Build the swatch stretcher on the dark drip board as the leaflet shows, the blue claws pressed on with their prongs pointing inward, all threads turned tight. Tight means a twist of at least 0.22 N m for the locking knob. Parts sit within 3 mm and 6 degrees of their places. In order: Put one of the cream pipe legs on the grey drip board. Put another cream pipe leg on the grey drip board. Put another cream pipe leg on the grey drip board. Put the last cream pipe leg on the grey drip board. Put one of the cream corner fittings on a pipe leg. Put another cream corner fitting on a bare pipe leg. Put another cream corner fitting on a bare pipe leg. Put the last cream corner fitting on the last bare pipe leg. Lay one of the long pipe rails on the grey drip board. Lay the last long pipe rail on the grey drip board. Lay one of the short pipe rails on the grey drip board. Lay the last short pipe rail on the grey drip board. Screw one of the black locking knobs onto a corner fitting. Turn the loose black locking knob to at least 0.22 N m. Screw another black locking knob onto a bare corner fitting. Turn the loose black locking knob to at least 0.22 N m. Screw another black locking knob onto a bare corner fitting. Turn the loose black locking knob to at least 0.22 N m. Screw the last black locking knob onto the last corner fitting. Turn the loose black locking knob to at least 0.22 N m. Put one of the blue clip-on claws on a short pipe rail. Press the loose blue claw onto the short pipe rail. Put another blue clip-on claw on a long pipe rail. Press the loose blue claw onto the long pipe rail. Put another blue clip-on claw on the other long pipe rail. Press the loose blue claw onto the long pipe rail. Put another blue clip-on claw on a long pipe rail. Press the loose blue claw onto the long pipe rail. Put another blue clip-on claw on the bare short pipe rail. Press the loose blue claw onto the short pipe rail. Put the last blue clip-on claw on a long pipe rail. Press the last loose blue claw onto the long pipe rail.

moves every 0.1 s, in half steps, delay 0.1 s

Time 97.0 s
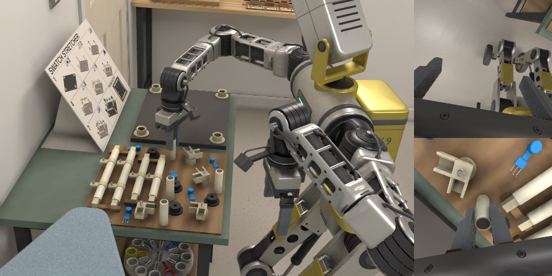C532 R484719583501600500451500413020e519659646 L543678463500600500488500599110e586651412

R486462515
R462456542
R437462569500502500500
R423468584
R422474586500502500500
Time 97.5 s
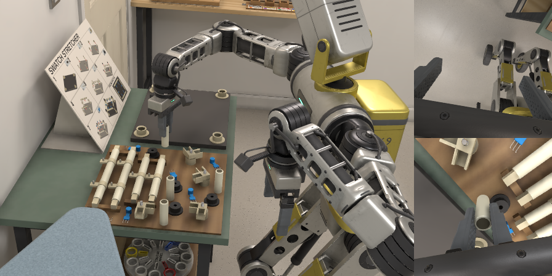C532 R474710594501600499451500413020e521656649 L543678463500600500488500599110e586651412

R427480582
R435488573502502501500
R457504549502502501500
R477516526
R492514509e498496499 Le500500500
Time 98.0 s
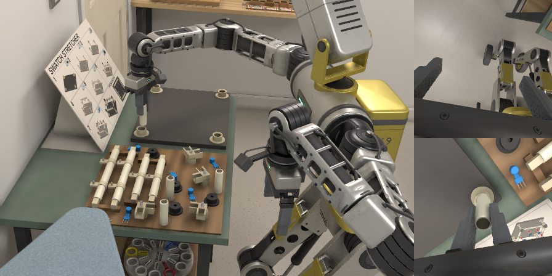C532 R459707611501600499449500414020e520655648 L543678463500600500488500599110e586651412

hold
hold
hold
R500506500
R500514500498500499500
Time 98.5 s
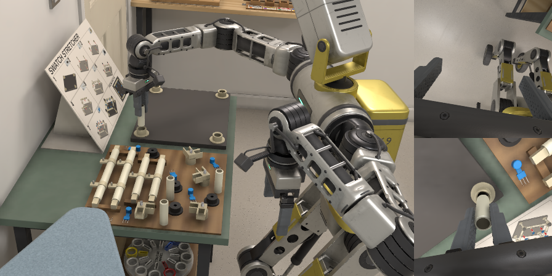C532 R458709612501600500449500414020e520655648 L543678463500600500488500599110e586651412

R500518500
R500520500
R500522500
R500522500
R500520500
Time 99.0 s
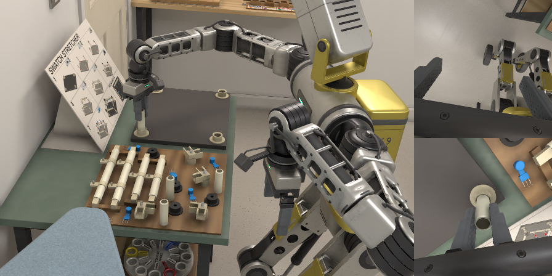C532 R458714612502600499449500414020e520657648 L543678463500600500488500599110e586651412

R500518500
R500516500
R500512500
R500512500
hold
